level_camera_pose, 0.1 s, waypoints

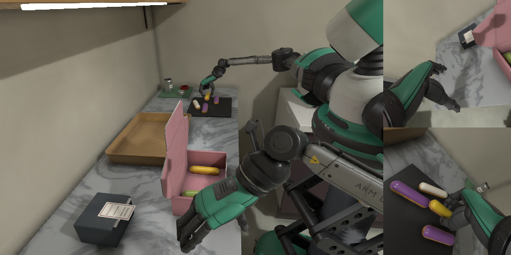R 71 499 1307, 3 100 9, -98 2 17, 24, tips 15 25 125, 24 65 125, 7 64 126, -10 41 60, -22 40 55. L 24 380 280, -1 100 0, 99 1 10, 96, tips 15 12 123, 21 -106 124, 4 -106 125, -13 -107 122, -28 -104 102. Base. Camera 564, -3 48 88, 100 5 0
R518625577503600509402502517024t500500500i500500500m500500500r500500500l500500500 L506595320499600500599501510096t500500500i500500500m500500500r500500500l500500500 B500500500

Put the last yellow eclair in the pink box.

R517621542506599514401508488010t501505499i499499500m500497499
